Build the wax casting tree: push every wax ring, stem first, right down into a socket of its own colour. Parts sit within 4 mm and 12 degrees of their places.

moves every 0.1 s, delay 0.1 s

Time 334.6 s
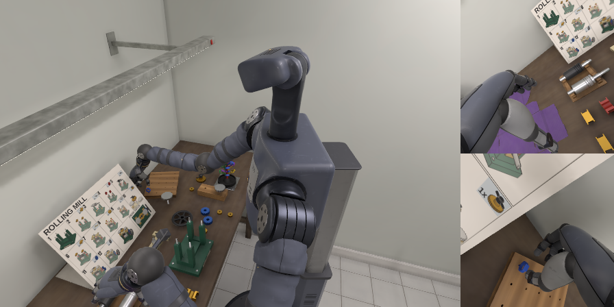C533 R391723517527595514404526509016t515525625i515569625m507543574r490540566l479539559e476667484 L435673344500600500596500471096t515512623i521394624m504394625r487393622l472396602e510667294

R500499500e505498516
Re506496520
Re506495520
Re505493520
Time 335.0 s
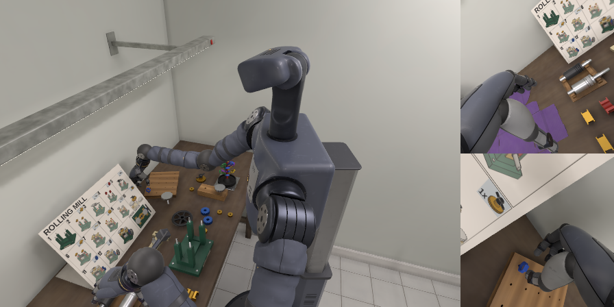C533 R391723517527595514404526509016t515525625i515569625m507543574r490540566l479539559e478666490 L435673344500600500596500471096t515512623i521394624m504394625r487393622l472396602e510667294

Re504492519
Re503491519
Re502490518
Re501488517
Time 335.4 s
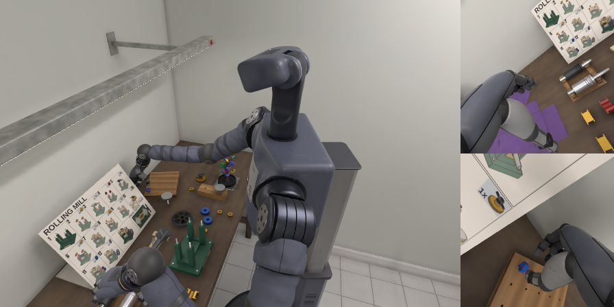C533 R391723517527595514404526509016t515525625i515569625m507543574r490540566l479539559e480662498 L435673344500600500596500471096t515512623i521394624m504394625r487393622l472396602e510667294

Re500487516
Re500486515
Re499486514
Re498486512
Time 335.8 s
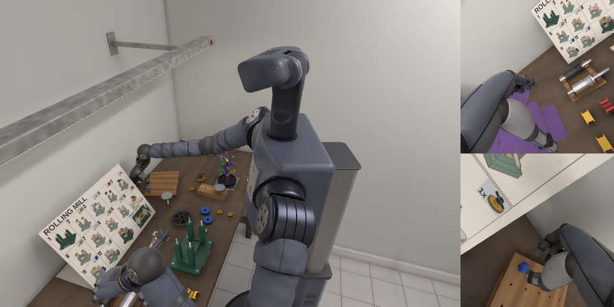C533 R391723517527595514404526509016t515525625i515569625m507543574r490540566l479539559e480657505 L435672344500600500596500471096t515512623i521394624m504394625r487393622l472396602e510667294

Re497485511
Re497484510
Re496484509
R500500499e496484508
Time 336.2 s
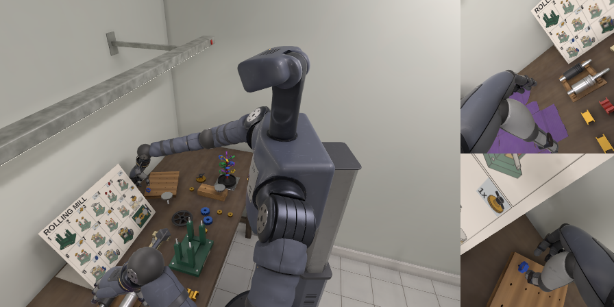C533 R391723517527595514404526509016t515525625i515569625m507543574r490540566l479539559e479650510 L435672344500600500596500471096t515512623i521394624m504394625r487393622l472396602e510667294

Re495485507
Re495486505
Re496489503
hold
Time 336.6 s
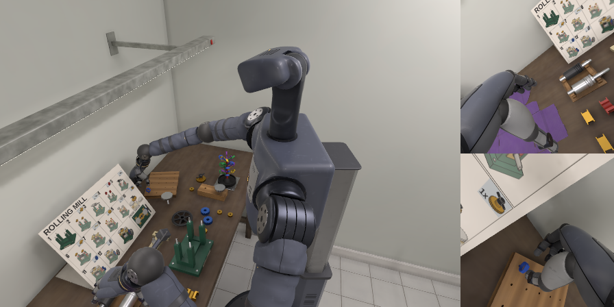C533 R391723517527595514404525509016t515525625i515569625m507543574r490540566l479539559e477644513 L435673344500600500596500471096t515512623i521394624m504394625r487393622l472396602e510667294

hold
R503508502
R505516503
R506519503499500500500
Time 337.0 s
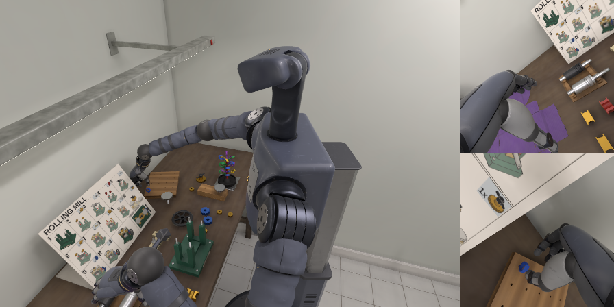C533 R391725517526595514404525509016t515525625i515569625m507543574r490540566l479539559e476643513 L435672344500600500596500471096t515512623i521394624m504394625r487393622l472396602e510667294

R505516503
R504512502
R502508500
hold
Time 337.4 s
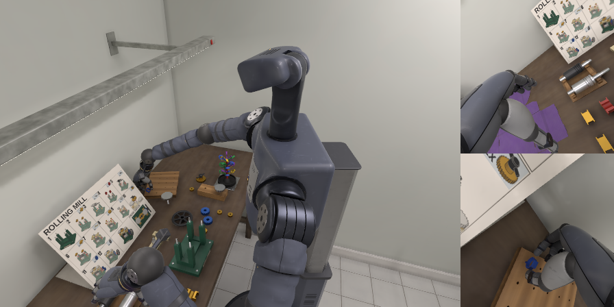C533 R394732518527596513404526509016t515525625i515569625m507543574r490540566l479539559e477646512 L435673344500600500596500471096t515512623i521394624m504394625r487393622l472396602e510667294

hold
hold
Rt500506500i499496500
hold
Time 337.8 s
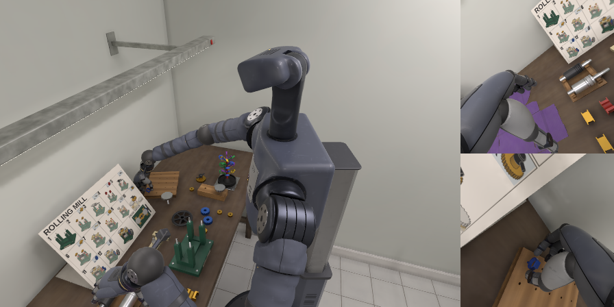C533 R394733518526596513404526509016t515525625i515569625m507543574r490540566l479539559e477647511 L435673344500600500596500471096t515512623i521394624m504394625r487393622l472396602e510667294

Rt500506500i500495500
Rt500505500i501495500
Rt500502499i500498499
Rt501506498i501494498m500500499r500501498l500500499
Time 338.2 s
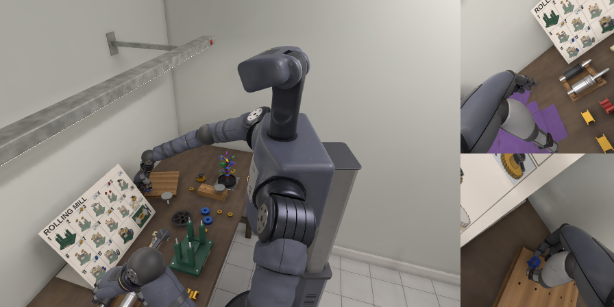C533 R394733518526596513404526509009t515531625i515565626m507543574r490540566l479539559e477647511 L435673344500600500596500471096t515512623i521394624m504394625r487393622l472396602e510667294

R500497500m500500497r500500497l500500497
R500490500t501507498
R504483500501498501500m500500497r500500497
R511479500503496502500m500500497r500500497l501501498
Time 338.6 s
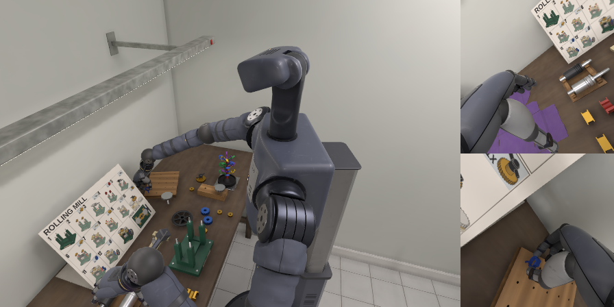C533 R394730518526596513404525508008t515531624i515564625m507543571r490540563l479539557e477646512 L434673344500600500596500471096t515512623i521394624m504394625r487393622l472396602e510667294

R523479501505495502500m500500497e525483531
R535481501505494502500e531482534
R545484500505494502500t500505499m500501498r500501498l500501498e538481534
R551486500505493502500
